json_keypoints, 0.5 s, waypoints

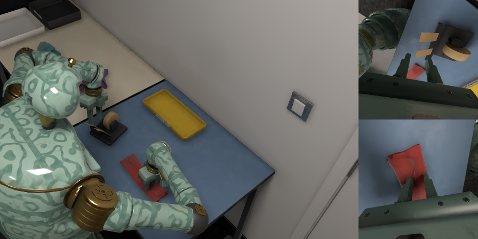R 369 -78 33, -14 8 -99, -99 0 14, 26. L 328 243 167, -17 -17 -97, 93 30 -22, 36. Base. Camera -96 -734 1282, 46 51 -73, 78 -63 5
{"right": {"points": [385.9, -87.7, 151.9, 392.1, -77.5, 30.4, 346.9, -77.7, 36.6]}, "left": {"points": [348.6, 263.3, 283.1, 354.2, 251.0, 160.6, 302.3, 234.5, 172.6]}, "base": [0.0, 0.0, 0.000]}

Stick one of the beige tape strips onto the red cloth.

{"right": {"points": [386.1, -87.8, 149.5, 391.7, -77.5, 27.9, 346.4, -77.7, 34.4]}, "left": {"points": [346.5, 257.8, 257.8, 352.6, 245.8, 135.3, 300.6, 229.2, 147.1]}, "base": [0.0, -0.1, 0.000]}
